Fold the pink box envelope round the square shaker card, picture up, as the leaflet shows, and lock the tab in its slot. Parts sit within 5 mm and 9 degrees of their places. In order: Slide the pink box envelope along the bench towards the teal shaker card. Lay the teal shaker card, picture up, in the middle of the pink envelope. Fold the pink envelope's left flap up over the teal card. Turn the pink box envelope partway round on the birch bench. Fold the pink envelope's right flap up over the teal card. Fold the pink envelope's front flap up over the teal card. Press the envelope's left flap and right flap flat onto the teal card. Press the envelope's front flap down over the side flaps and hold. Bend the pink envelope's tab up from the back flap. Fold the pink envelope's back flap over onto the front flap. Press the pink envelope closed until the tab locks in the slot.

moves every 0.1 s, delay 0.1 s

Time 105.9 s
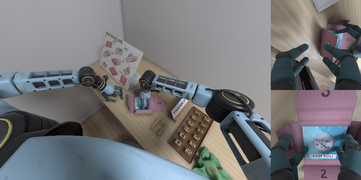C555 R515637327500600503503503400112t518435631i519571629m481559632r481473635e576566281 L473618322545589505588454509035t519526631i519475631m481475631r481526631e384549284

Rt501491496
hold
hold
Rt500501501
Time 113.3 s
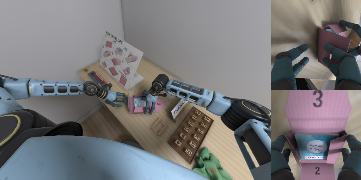C555 R520637321479598500504500400112t519428627i519574626m481571627r481429627e590570274 L480632320567575502575433503035t519526631i519475631m481475631r481526631e385552287

Rt500509505i500489505m500489505r500510505
R500500499t500511505i500488505m500488505r500511505
Rt500512505i500486506m500486505r500513505
Rt500512502i500485506m500486504r500513504
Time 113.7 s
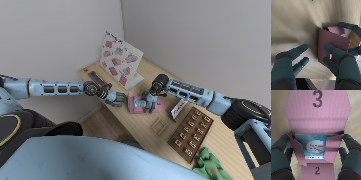C555 R520637321479598499504500400112t519434630i519567629m481564630r481436630e590570274 L480632320567575502575433503035t519526631i519475631m481475631r481526631e385552287

Rt500507501i500491505m500493503r500507503
Rt500504500i500495503m500499501r500500501
Rt500502500i500497501m500503499
Rt500501500m500503499
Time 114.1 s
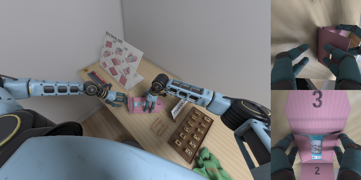C555 R520637321479598499504500400105t519441632i519562633m481556634r481444634e590570274 L480632320567575502575433503035t519526631i519475631m481475631r481526631e385552287

Rt500499500i500498500m500504499r500497499
Rt500497500i500501500m500506499r500494498
Rt500494500i500503499m500507498r500492497
hold
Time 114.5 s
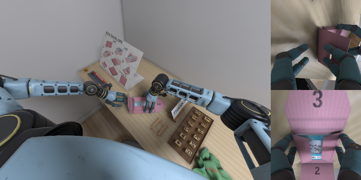C555 R520637321479598499504500400108t519439631i519563632m481560633r481440633e590570274 L480632320567575502575433502035t519526631i519475631m481475631r481526631e385552287

Rm500504499r500496499
Rt500499500
hold
hold
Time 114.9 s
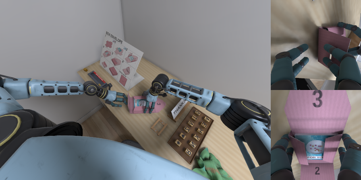C555 R520637321479598499504500400112t519433631i519567630m481566631r481434631e590570274 L480632320567575502575433503035t519526631i519475631m481475631r481526631e385552287

Rt500501501
R501499498i500498501
R501494496500500499500t500502501
R500488494501500498500
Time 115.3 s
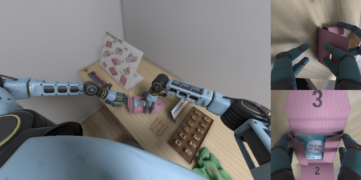C555 R520637321479598499504500400112t519433631i519567630m481566631r481434631e590570274 L480632320567575502575433503035t519526631i519475631m481475631r481526631e385552287

R498481495501500497500
R496477496500500495500t500502500i500497502
R494476498500500493500
R493479499500500493500
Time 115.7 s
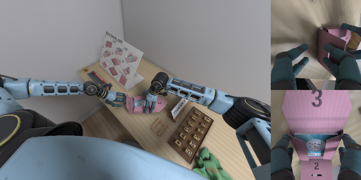C555 R519632320483598500504500400112t519434631i519567631m481566631r481434631e590568275 L480632320567575502575433502035t519526631i519475631m481475631r481526631e385552287

R495485499500500495500
R498492499500500497500i500497501
R500497499
hold
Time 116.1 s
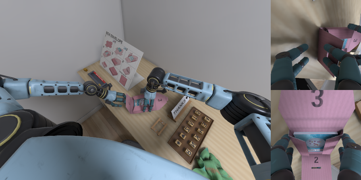C555 R518627320489599500504500400112t519434631i519566632m481566631r481434631e587564277 L480632320567575502575433503035t519526631i519475631m481475631r481526631e386552286

hold
R503506499500500503500t500501500i500498500
R506513499500500506500t500500501
R508520499500500507500
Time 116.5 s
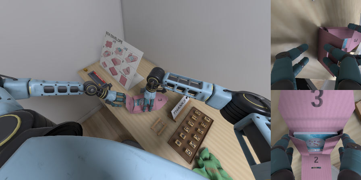C555 R518627320489599500504500400112t519434631i519566632m481566631r481434631e587564277 L480632320567575502575433502035t519526631i519475631m481475631r481526631e386552287

R507522499500500507500
R505520499500500506500t500501500
R501515499
R500510499
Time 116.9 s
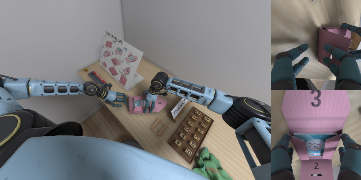C555 R520634320481598499504500400112t519433631i519565631m481566631r481434631e590569274 L480632320567575502575433502035t519526631i519475631m481475631r481526631e385552287

R499507498t500501500i500499500
R500504498
R500502499t500502500
hold
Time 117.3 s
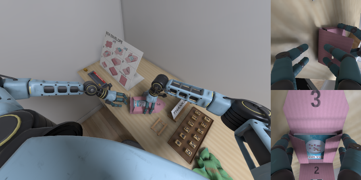C555 R519637320480598499504500400112t519433631i519566631m481566631r481434631e590570273 L480632320567575502575433503035t519526631i519475631m481475631r481526631e385552286

hold
Rt500501501i500498501
hold
Rt500498500i500501500m500501499r500499499
Rt500491496i500509497m500509496r500491496
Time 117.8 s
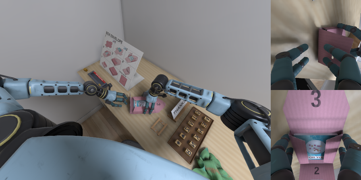C555 R519637320480598499504500400112t519434631i519567630m481566631r481434631e590570274 L480632320567575502575433503035t519526631i519475631m481475631r481526631e385552287

Rt500484492i500518490m500519489r500481489
Rt500480488i500523485m500524485r500476485
Rt500481485i500519485m500520485r500480485
Ri500512490m500512490
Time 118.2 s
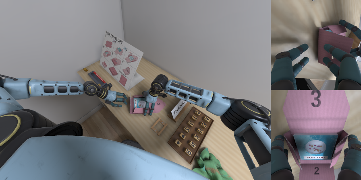C555 R519637320480598499504500400112t519418623i519582623m481582623r481418623e590570273 L480632320567575502575433503035t519526631i519475631m481475631r481526631e385552287

Rt500494494
hold
hold
R500500497500500501500t500513508i500487508m500487508r500513508 L500500495
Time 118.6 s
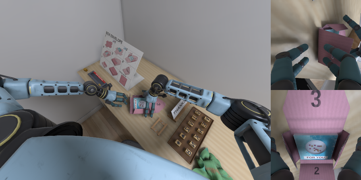C555 R519637320480598499504500400112t519408615i519593614m481593614r481408615e590570273 L480632320567575502575433503035t519526631i519475631m481475631r481526631e385552287

R499500496m500487509 L499501492500499499500
Rt500513508i500487508m500487508r500513508 L500501492500499498500
Rt500511507i500488507m500489507r500511507 L501502495
Rt500512508i500488508m500490506r500513508 L503502498500500497500
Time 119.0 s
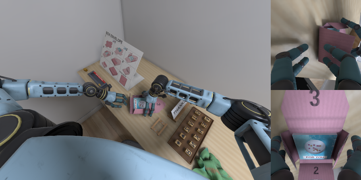C555 R519637319479598499504500400112t519420622i519581621m481581622r481420622e590571273 L479632318567574503574433503035t519526631i519475631m481475631r481526631e385552285

Rt500502501i500497502m500490506r500509506 L504502499500500497500
Rt500501500i500498501m500496502r500502501 L504502499501500497500
Rt500502500i500495502m500494502r500504501 L504502499501500498500
Rt500502501i500495502m500497501r500503500 L505502499500500498500
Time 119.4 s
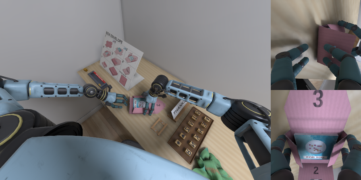C555 R519637319479598499504500400112t519426626i519575626m481571628r481429628e590571273 L480633318570572503572430503035t519526631i519475631m481475631r481526631e385552286

Rt500506503i500492504m500494503r500507503 L505502499
Rm500495502 L505502499
Rt500505503i500493503m500494503r500507503 L504501499
Rt500507503i500491503m500492503r500509503 L503501499
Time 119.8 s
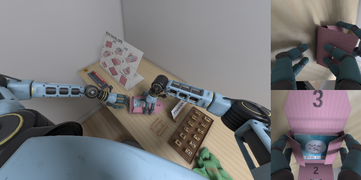C555 R519637319479598499504500400112t519431628i519569628m481567630r481432629e590571273 L482634318571570503570429503035t519526631i519475631m481475631r481526631e386553288

Rt500513504i500484506m500485504r500515505 L503501499
Rt500510503i500488505m500489503r500512504 L504501499
Rt500505501i500493503m500495501r500505501 L504500499
Rt500501500i500497501m500502499r500499499 L506500499
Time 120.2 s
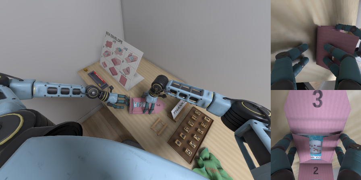C555 R519637319479598499504500400106t519440632i519562632m481556633r481443633e590571273 L483635318571570503570429503035t519526631i519475631m481475631r481526631e387553289

Ri500498501m500504499r500497499 L507500499
Rt500499500i500499500r500497499 L511500499
Ri500499500m500503499 L513500499
Ri500499500 L515500499
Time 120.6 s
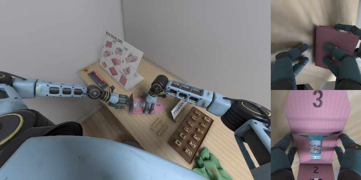C555 R519637319479598499504500400108t519439632i519563632m481558633r481441632e590571273 L485635318571570503570429503035t519526631i519475631m481475631r481526631e388553291

Ri500499500m500502499 L515500500
Ri500499500 L515500500
L514500500
Rt500501500m500501500 L510499499
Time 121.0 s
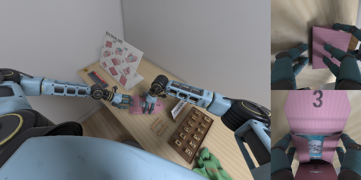C555 R519637319479598499504500400111t519437631i519565631m481560632r481439632e590571273 L490635318571571503570429503035t519526631i519475631m481475631r481525631e391554295

Ri500499501r500499500
hold
hold
hold
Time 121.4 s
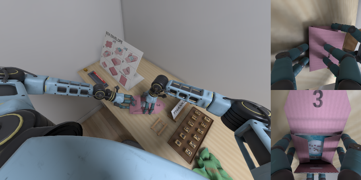C555 R519637319479598499504500400112t519437631i519566631m481561632r481439632e590571273 L492635318571570503570429503035t519526631i519475631m481475631r481525631e392554297

hold
L503500499500502502500
L506499499500503504500
L509499498500503507500
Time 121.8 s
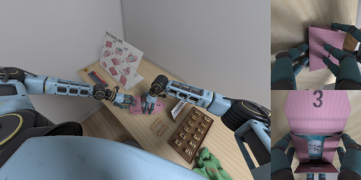C555 R519637319479598499504500400112t519437631i519566631m481562632r481438632e590571273 L492635318571571502571429503035t519526631i519475631m481475631r481525631e392554297

L510498499500502508500
L510499499500501511500
L510499499500500513500m500501500
L510500499501500515500
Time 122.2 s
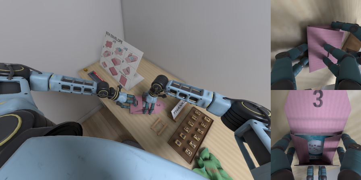C555 R519637319479598499504500400112t519437631i519566631m481562632r481438632e590571273 L495635318564577500577436501035t519526631i519474631m481474631r481525631e396554301

L509500499501500516500i500501499
L508501500500499517500
L507501500500499517500
L507501500500500515500m500502500
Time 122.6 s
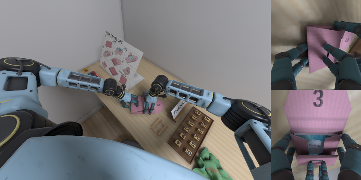C555 R519637319479598499504500400112t519437631i519566631m481562632r481438632e590571273 L497636318549587500587451501036t519526631i519474631m481474631r481525631e403554307

L505501499500500513500i500502500
L504501498500500509500e517495512
hold
hold
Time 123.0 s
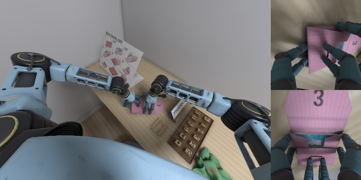C555 R519637319479598499504500400112t519437631i519566631m481562632r481438632e590571273 L498636318535594500594465501035t519526631i519474631m481474631r481525631e410553313

Lm500503500
Li500502500
Lr500499500
R499500501 L499500500
R496500503501498501500 L497500502500499500500
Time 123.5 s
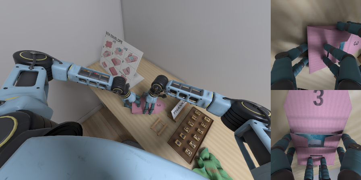C555 R519637319479598499504500400112t519437631i519566631m481562632r481438632e590571273 L498636318533594500594467501035t519526631i519475631m481475631r481526631e411552313

R493500507501497501500 L494500505500497500500r500499499
R489500510500495500500 L491500507500495500500
R488500512500495500500 L488500508500494500500
R487500513500494500500 L487500509500494500500t500499500m500502499
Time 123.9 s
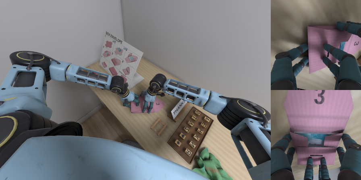C555 R516638322479598498508500400112t519437631i519567631m481562632r481438632e587571275 L496636320533594501594467505034t519526631i519475631m481475631r481525631e409552312

R488500512501495500500 L488500508500495500500
R489499510501496500500 L491500507500496500500r500500501
R492499507501497500500 L494500505500497500500
hold
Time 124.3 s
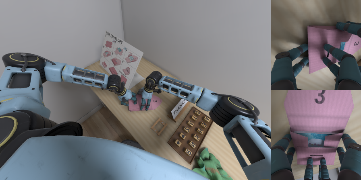C555 R512638326479598497514500401112t519437631i519567631m481562632r481438632e581571277 L492636323534594503594466510034t519526631i519475631m481475631r481525631e406552310

L499500500
R500500500 Li500501500
Li500499500
Lm500501500
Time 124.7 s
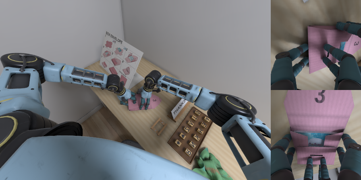C555 R512637327479598497515500401112t519438631i519567631m481562632r481438632e580570278 L492636324534594504593466511034t519525631i519476631m481475631r481525631e405552309

hold
Rt500500501 Lt500499499
Rt500495498i500502499m500505498r500495498 Lr500500499
Rt500481492i500515493m500519492r500481492
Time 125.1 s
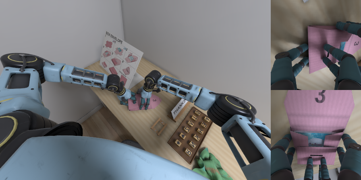C555 R512638327479598497515500401112t519437631i519567630m481562632r481438632e579570278 L492636324534594504593466511034t519525631i519475631m481475631r481525631e405552309

Rt500472484i500525485m500530484r500471484
Rt500475484i500523484m500527483r500473483 Lt500501501
Ri500515488
Lr500500501
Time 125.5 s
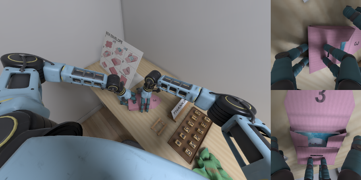C555 R512638327479598497515500401112t519409616i519590617m481590617r481410617e580570278 L492636324534594504593466511034t519525631i519475631m481476631r481525630e405552309

Lm500499500
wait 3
R501497499
R502493499
R505487499
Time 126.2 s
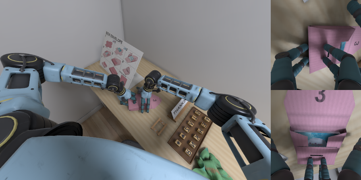C555 R512637327479598497515500401112t519406613i519594613m481594613r481406613e580570278 L492636324534594504593466511034t519525631i519475631m481475631r481525631e405552309

R507481499
R510477500
R512475500
R511480500 Lr500500499
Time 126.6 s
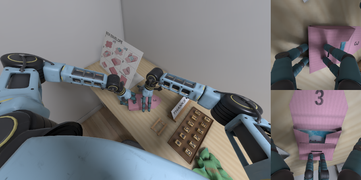C555 R514632327479598497515501401112t519406613i519594613m481594613r481406613e582568278 L492636324534594504593466511034t519525631i519475631m481475631r481525631e405552309

hold
hold
hold
Lr500500501
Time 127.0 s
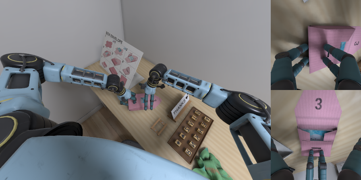C555 R516627327479598497515500401112t519406613i519594613m481594613r481406613e584566278 L492636324534594504593466511034t519525631i519475631m481475631r481525630e405552309

hold
Rr500501500
Rt500505504i500495504m500495504r500505504
Rt500514511i500485511m500485511r500515511
Rt500523515i500477515m500477515r500523515
R501499499t500522513i500477513m500477513r500523514
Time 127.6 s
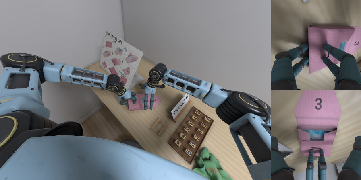C555 R516627327479598497515500401112t519415621i519586620m481586620r481414620e585566278 L492636324534594504593466511034t519525631i519475631m481475631r481525631e405552309

hold
Rt500507503i500491504
Rm500496502
Lr500500499
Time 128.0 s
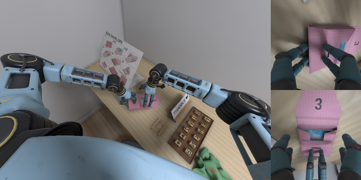C555 R516627327479598497515500401112t519434631i519567630m481567630r481433631e585566278 L492636324534594504593466511034t519525631i519475631m481475631r481525631e405552309

R502499499500498500500t500509500i500490500m500490500r500509500
R505498500501492500500t500512500i500487500m500487500r500513500
R509497500503486500500t500512500i500488500m500488500r500512500
R512496501504482500500t500512500i500488500m500488500r500511500 Lr500500501
R514496501504481500500t500512498i500488498m500488499r500511500
